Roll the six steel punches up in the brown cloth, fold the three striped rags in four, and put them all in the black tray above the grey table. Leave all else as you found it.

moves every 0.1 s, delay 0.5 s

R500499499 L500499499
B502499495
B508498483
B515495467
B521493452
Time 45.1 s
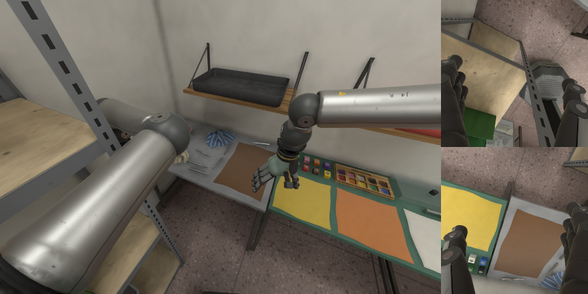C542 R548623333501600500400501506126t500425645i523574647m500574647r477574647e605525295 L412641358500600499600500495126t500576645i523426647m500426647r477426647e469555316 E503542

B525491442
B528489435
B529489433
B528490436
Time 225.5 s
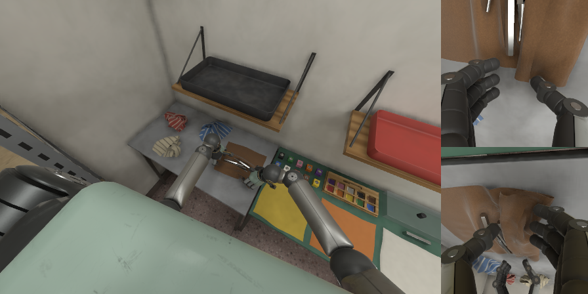C555 R538701342480593532447518417042t500469645i523533647m500529647r477529647e580628245 L495703372511597520466522409043t500532645i523472647m500472646r477472647e455636277 E523554

R501505501490499497500 L498505498496495502500
R502505500492500498500 L500505498498500501500
R501504500494500499500 L501505498500504500500
R501503499 L503503497500510500500
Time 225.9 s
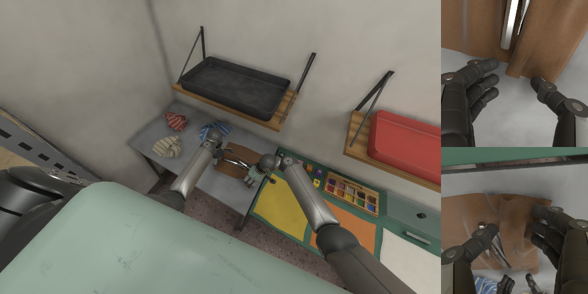C555 R540702343488598515449506414044t500468645i523531646m500530647r477530647e573622259 L493704371502600507484507402042t500531645i523471647m500471646r477471647e457634284 E523554

R501502499 L503500498499515500500
R500502498 L504499498499516500500
R500501499 L504500498500516500500
R500501499 L504499498500516500500
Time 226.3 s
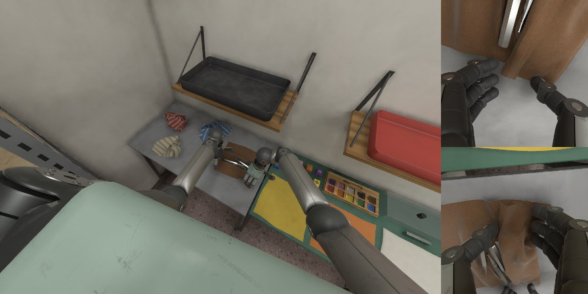C555 R541705343491600502449497414044t500468645i523531646m500530647r477530647e567616269 L493707370500600503485503401042t500531645i523471647m500471646r477471647e458633286 E523554

R500501499 L504499498499515500500
L502499498500510500500
hold
L500499499
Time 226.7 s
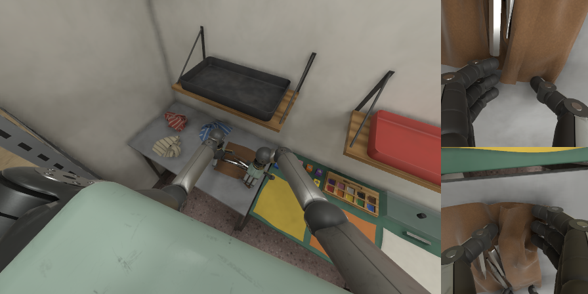C555 R541706343491600501449496414044t500468645i523531646m500530647r477530647e567616269 L494708370501600502463502407042t500531645i523471647m500471646r477471647e458632287 E523554

hold
hold
hold
L501499499
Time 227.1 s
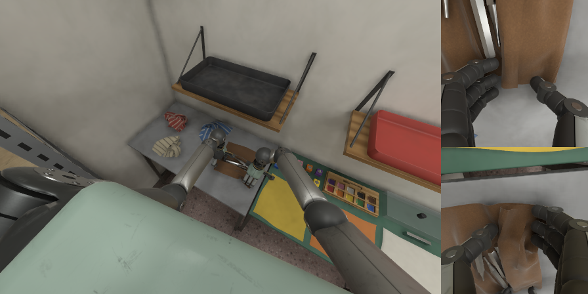C555 R541707343491600501449497414044t500468645i523531646m500530647r477530647e567616269 L495708369501600502449502414042t500531645i523471647m500471646r477471647e457632287 E523554

R501499498
hold
hold
hold
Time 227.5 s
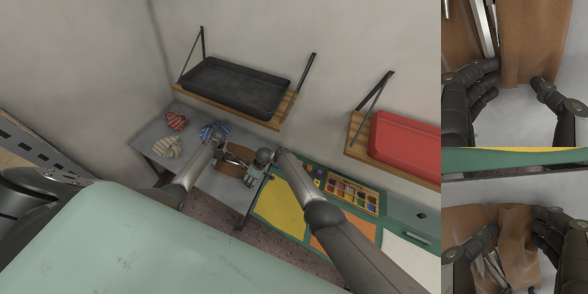C555 R541707343491600501449497414044t500468645i523531646m500530647r477530647e567616269 L495708369501600502449502414042t500531645i523471647m500471646r477471647e458632288 E523554

R499499498t500503500i500497500m500497500r500496500 L501498500t500496500i500504500m500503500r500504500
R499499497t500505500i500495500m500495500r500495500 L502498501t500495500i500505500m500505500r500505500
R499499496r500495500 L503499501t500495500i500505500r500505500
R499499495t500505500i500495500m500495500r500495500 L502499500t500495500i500505500m500505500r500505500
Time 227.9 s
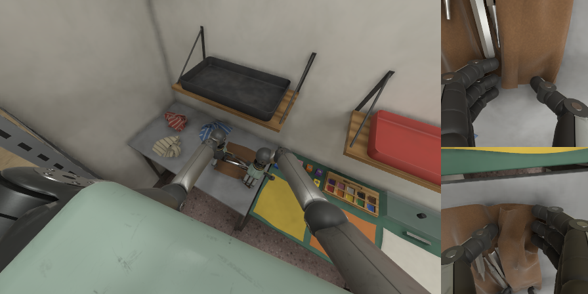C555 R541707343491600501449497414044t500468645i523531646m500530647r477530647e567616269 L496708369501600502449502414042t500531645i523471647m500471646r477471647e458632288 E523554

R498499495t500505500i500495500m500495500r500495500 L502499501t500495500i500505500m500505500r500505500
R498499496t500505500i500495500m500495500r500495500 L502499501t500495500i500505500m500505500r500505500
R499499496t500505500i500495500m500495500r500495500 L502499501t500495500i500505500m500505500r500505500
R499499496t500505500i500495500m500495500r500495500 L502499501t500495500i500505500m500505500r500505500
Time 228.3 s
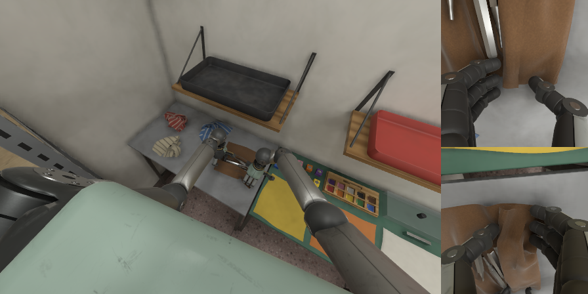C555 R541707343491600502449497414037t500471645i523527646m500526647r477526647e567616268 L496708370501600502449502414034t500527645i523475647m500475646r477475647e458632288 E523554

R499499496t500505500i500495500m500495500r500495500 L503499501t500495500i500505500m500505500r500505500
R499499496t500505500i500495500m500495500r500495500 L503499501t500495500i500505500m500505500r500505500
R499499496t500505500i500495500m500495500r500495500 L502499502t500495500i500505500m500505500r500505500
R498499496t500505500i500495500m500495500r500495500 L502499501t500495500i500505500m500505500r500505500
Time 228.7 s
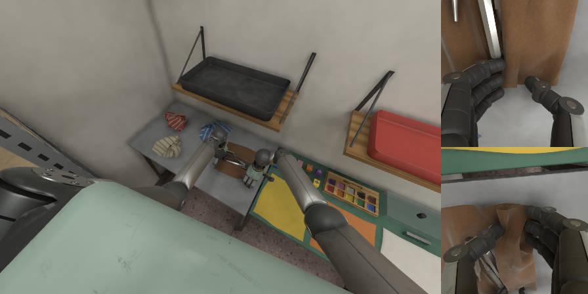C555 R540707341491600502449497414027t500477645i523522646m500521647r477520647e567617267 L497708371501600502449502414024t500522645i523480647m500480646r477480647e459631290 E523554

R498499496t500505500i500495500m500495500r500495500 L502499501t500495500i500505500m500505500r500505500
R498499496t500505500i500495500m500495500r500495500 L502499501t500495500i500505500m500505500r500505500
Rt500505500i500495500m500495500r500495500 Lt500495500i500505500m500505500r500505500
Rt500505500i500495500m500495500r500495500 Lt500495500i500505500m500505500r500505500
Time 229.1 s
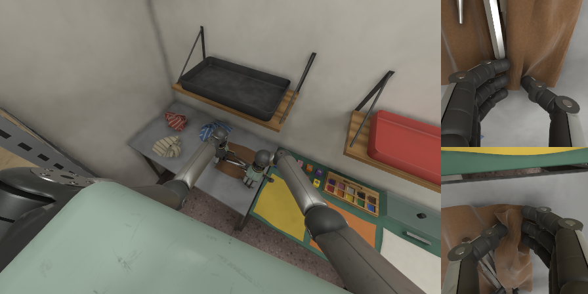C555 R539707340491600502449497414016t500482645i523516646m500515647r477515647e568618266 L498708372501600502449502414013t500517645i523486647m500486646r477486647e460630291 E523554

Rt500505500i500495500m500495500r500495500 Lt500495500i500505500m500505500r500506500
Rt500505500i500495500m500494500r500495500 Lt500495500i500506500m500506500r500506500
Rt500505500i500495500m500494499r500494500 Lt500494500i500506500m500507500r500506500
Rt500506500i500495500m500492499 L500499499t500497499i500501500m500503499r500501500
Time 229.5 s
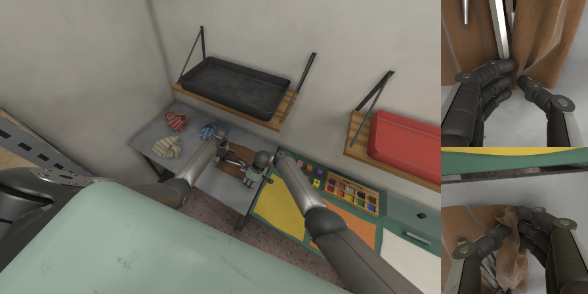C555 R538707339491600501449497414005t500487645i523510646m500510647r477509647e568619265 L499708373501600502449502414003t500512645i523492647m500491647r477492647e460630292 E523554

Rt500502499i500495500m500496498 Lt500488494i500505497m500508496r500505497
Rt500511495i500496498m500491496r500496497 Lt500479490i500509496m500513494r500509496
Rt500519491i500493497m500486494r500491496 Lt500475486i500512494m500517492r500512494
Rt500525486i500491494m500482492r500489494 Lm500517493r500509496
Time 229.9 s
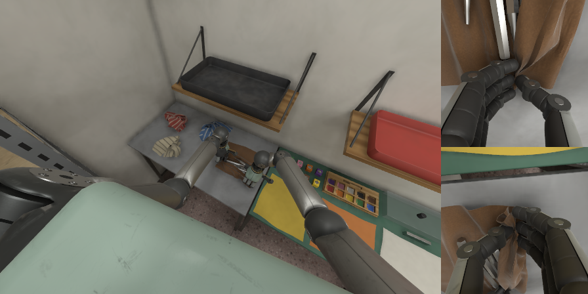C555 R538707339491600501449497414000t500490646i523505646m500508648r477504647e568619265 L499707373501600502449502414000t500510647i523497647m500493648r477498647e460630292 E523554

Rt500524487i500493496
hold
Li500504498
R501498499i500499500 L499498499
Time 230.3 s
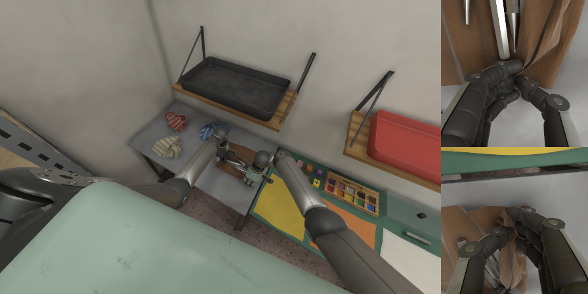C555 R538707339491600501449497414000t500491646i523499645m500508648r477499645e568619265 L499707373501600502449502414000t500508646i523503644m500492648r477506644e460630292 E523554

R502496500502500499500 L499496498501500499500
R503493502504500498500 L499493498502500499500
R503492502504500497500r500494497e502505493 L499492498503500499500r500499500
R503492502504500497500e502504493 L499492498503500499500
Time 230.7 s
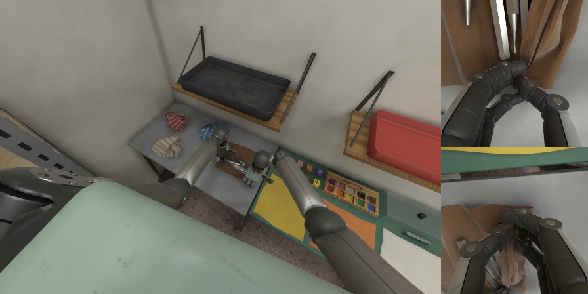C555 R538707339491600501449497414000t500492645i523493641m500509649r477496644e568619265 L499707373501600502449502414000t500508646i523505643m500492648r477510641e460630292 E523554

R502492502504501498500 L499492498502500499500
R502492503504501498500 L499492498502500498500
R502492502504500498500 L500492498503500498500
R502493502504500498500 L500493498
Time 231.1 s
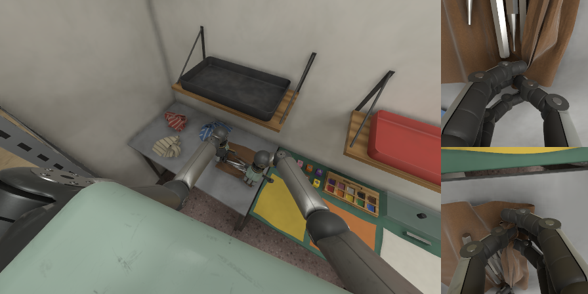C555 R539704340493600506450502414000t500493645i523493642m500510649r477496644e569620263 L499705373502600504450505414000t500508646i523506643m500492648r477511641e459631289 E523554

hold
R501498499 L500498499
hold
hold
